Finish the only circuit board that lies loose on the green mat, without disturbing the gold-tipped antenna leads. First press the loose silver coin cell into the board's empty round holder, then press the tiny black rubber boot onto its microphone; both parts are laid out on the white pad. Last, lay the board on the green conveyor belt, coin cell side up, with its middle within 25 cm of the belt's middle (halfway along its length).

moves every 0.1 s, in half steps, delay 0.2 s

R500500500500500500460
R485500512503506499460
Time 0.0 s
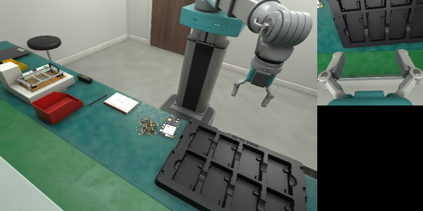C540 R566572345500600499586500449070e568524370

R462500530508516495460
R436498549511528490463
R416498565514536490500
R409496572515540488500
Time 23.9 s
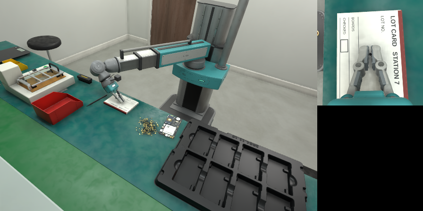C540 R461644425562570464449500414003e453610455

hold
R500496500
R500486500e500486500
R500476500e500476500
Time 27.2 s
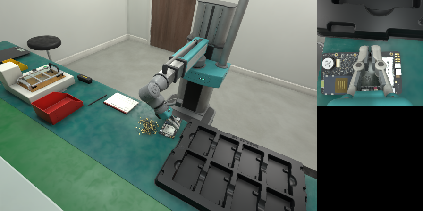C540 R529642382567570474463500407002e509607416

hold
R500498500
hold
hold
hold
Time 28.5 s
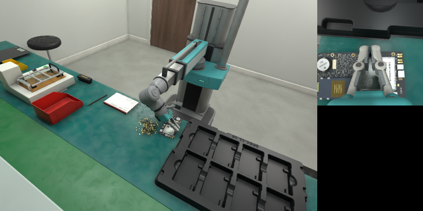C540 R529645382567570474463500407002e509611416

hold
hold
hold
R500500500500500500510
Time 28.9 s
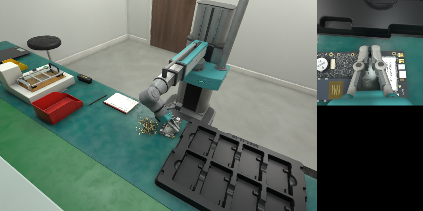C540 R529646382567570474463500407002e509612416

R500500500500500500504
hold
hold
hold
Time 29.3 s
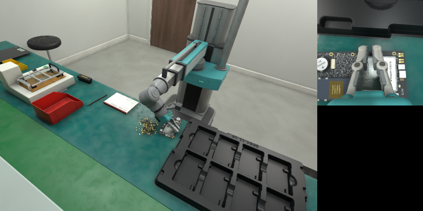C540 R529646382567570474463500407009e509612416

hold
R500496500
R500486500e500486500
R500468500e500470500
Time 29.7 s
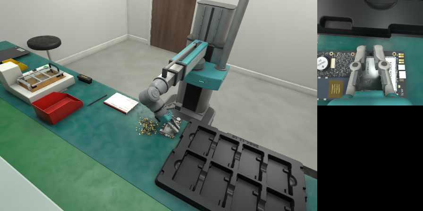C540 R529646382567570474463500407010e509612416

R500452500e499458502
R500444500e496454502
R500444500e496456502
R500446500e499456502
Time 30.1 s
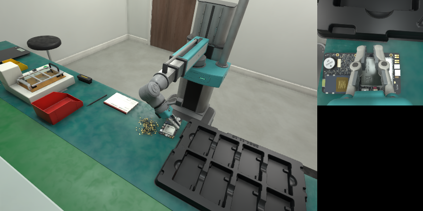C540 R529639382567569474463500407010e509606416

R502450501e502456501
R502462501e504456500
R500478500e503474499
hold
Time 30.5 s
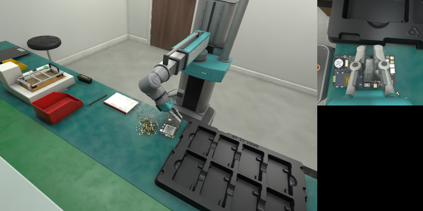C540 R529629382568569473463500407010e509596416

hold
hold
hold
R498510503502484508527
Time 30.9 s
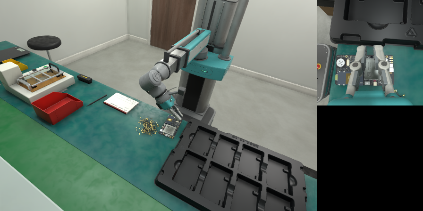C540 R529627382567570474463500407010e509593416

R493520507504466517500
R489528510506452525500
R487532513505444529500
R489532514501438532500
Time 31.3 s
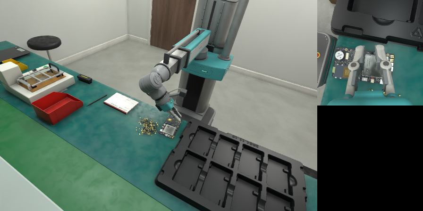C540 R528630383564576486479499402017e509593413

R489530514497436534500
R488526516493436533500
R489524517490438531500
R489520517486438529500
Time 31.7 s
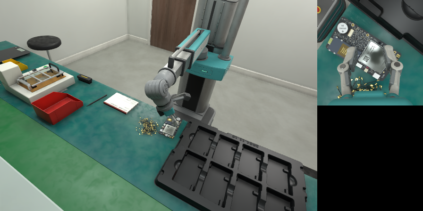C540 R526637386544589511525500403037e514593403

R489516517482438529500
R488514519478438527500
R490510520476438523500
R490506515478448517500
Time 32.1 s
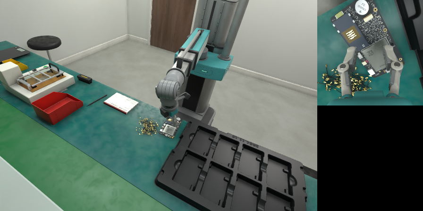C540 R523641390516598515567500425037e523593404

R492504512483460513500
R495502508487472509500
R497500505492480505500
R498498503494490501500
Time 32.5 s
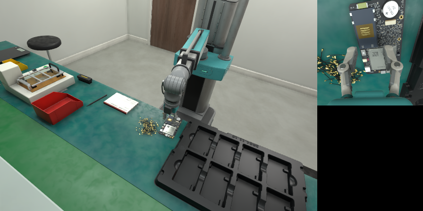C540 R521642393501600503589501454037e529593414

hold
R500500500
hold
hold
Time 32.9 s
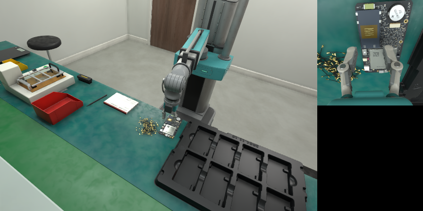C540 R521642394500600500592500460037e530593417

hold
R500502500
R500504500
R500506500
R500506500
R500506500
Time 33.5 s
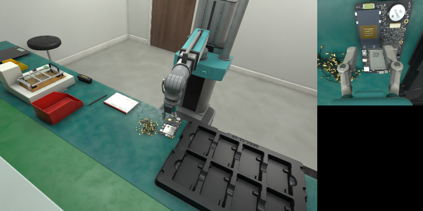C540 R521642393500600500591500460037e530594416

R500508500
R500510500
R500510500
R500508500
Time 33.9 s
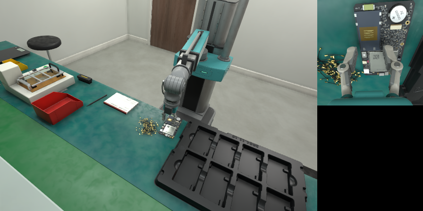C540 R521644393500600500591500460037e530595416

R500508500
R500508500
R500506500
R500504500
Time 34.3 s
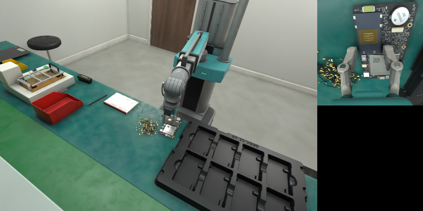C540 R521646393500600500591500460037e530597416

R500500500
hold
hold
hold
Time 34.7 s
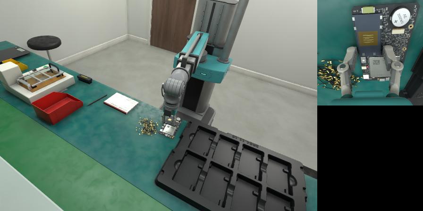C540 R521647393500600500591500460037e530598416

hold
R500500500500500500492
hold
hold
hold
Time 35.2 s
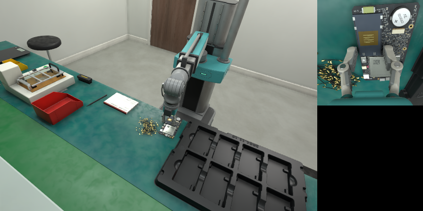C540 R521647393500600500591500460036e530598416

hold
hold
hold
R500500500502500501496
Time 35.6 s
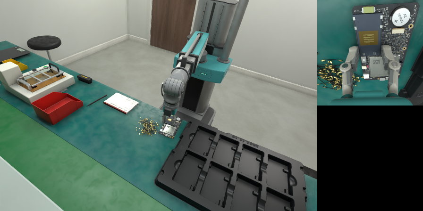C540 R521647393501600499591499460032e529598416

hold
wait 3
R500498500
R500488500e502488501
R500472500e502472501
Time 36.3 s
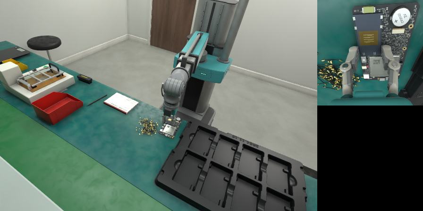C540 R521647393500600500591500460032e530598416

R500458500e502460501
R500454500e502456501
R500462500e502464501
R500480500e502482501
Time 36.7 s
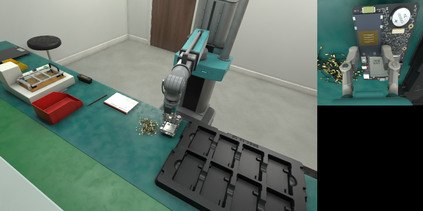C540 R521642393500600500591500460032e530593416

R500496500
hold
hold
hold
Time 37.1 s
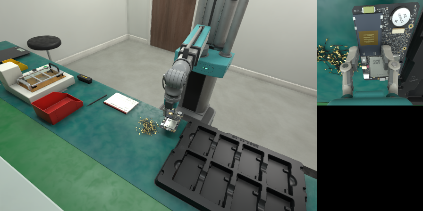C540 R521637393500600500592500460032e530588416

R477500481
R450500459
R427500437
R414500426
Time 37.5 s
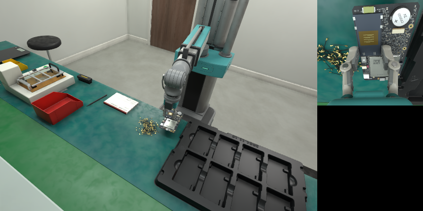C540 R519637392500600500592500460032e528588415

R406500421
R406500421
R407500422
R408500420
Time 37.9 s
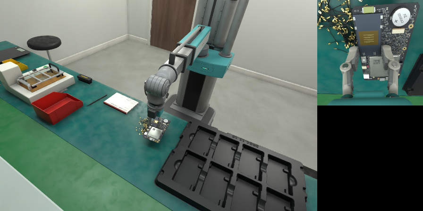C540 R501637377500600500592500460032e512588399

R406500421
R407500422
R407500422
R408500420
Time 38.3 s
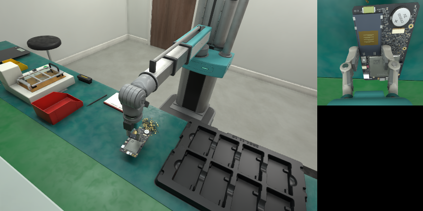C540 R480637359500600501592500460032e493588381

R406500421
R406500421
R407500422
R411500424
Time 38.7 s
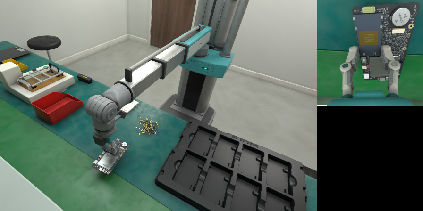C540 R460637342500600501591500460032e473588363

R422500436
R441500448
R459500464
R473500478
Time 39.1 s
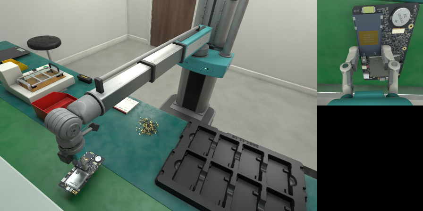C540 R441637326500600501591500460032e455588346

R488498490
hold
hold
hold
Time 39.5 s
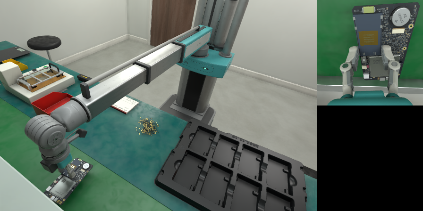C540 R434637320500600500592500460032e449588340

R500500500
hold
R500504500
R500518500e499518502
R500532500e499534502
R500538500e501540503
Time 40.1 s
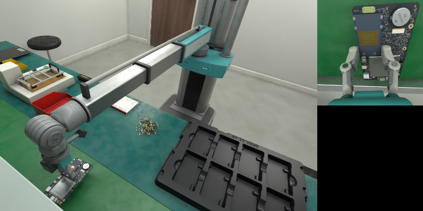C540 R434637320500600500592500460032e449588340

R500532500e501534503
R500516500e501518503
hold
hold
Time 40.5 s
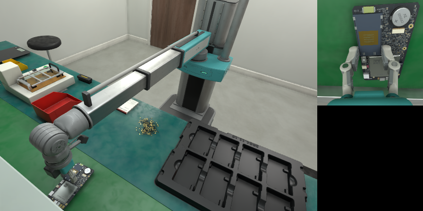C540 R434645320500600500592500460032e449595340

hold
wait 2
R500502500
R500504500
R500506500
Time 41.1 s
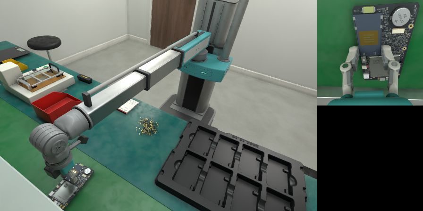C540 R434645320500600500592500460032e449596340

R501506503
R501506503
R500504500
R500498500
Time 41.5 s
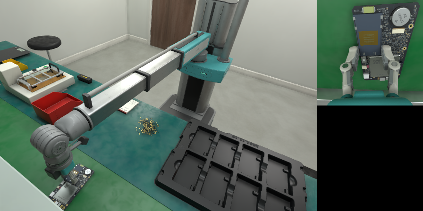C540 R434646321500600500591500460032e449597340

hold
hold
hold
hold
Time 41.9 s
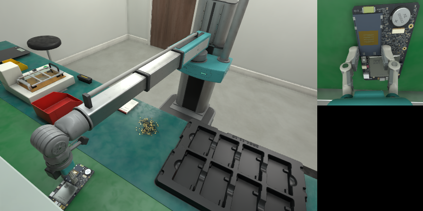C540 R434646321500600500592500460032e449597341

R500500500500500500510
R500500500500500500508
hold
hold
hold
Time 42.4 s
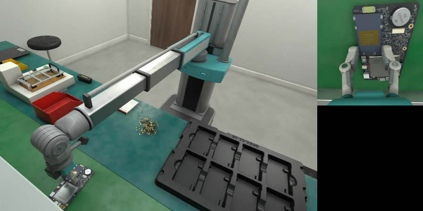C540 R434646321500600500592500460036e449597340

hold
R500496500
R500486500e500486500
R500470500e500470500
R502454501e500460500
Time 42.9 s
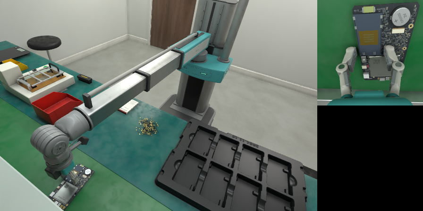C540 R434646320500600500592500460040e449597340

R502444501e500456500
R500442500e500456500
R500444500e500456500
R499444502e499456502
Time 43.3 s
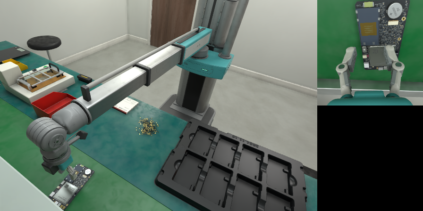C540 R434638321500600500592500460040e449589341

R499450502e499456502
R500464500e500464500
hold
hold
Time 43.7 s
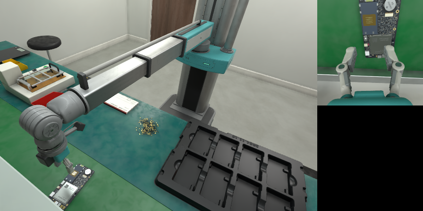C540 R434628321500600500592500460040e449579341

hold
hold
hold
hold
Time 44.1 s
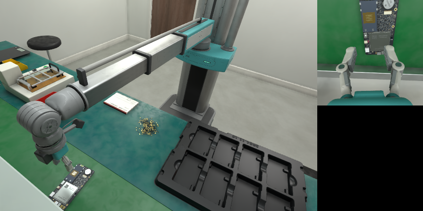C540 R434626321500600500592500460040e449577341

hold
hold
hold
hold
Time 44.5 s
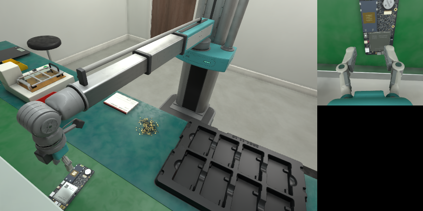C540 R434626321500600500592500460040e449577341

hold
hold
hold
hold
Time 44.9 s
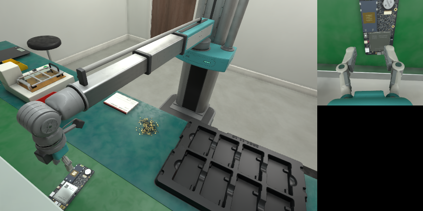C540 R434626321500600500592500460040e449577341

done
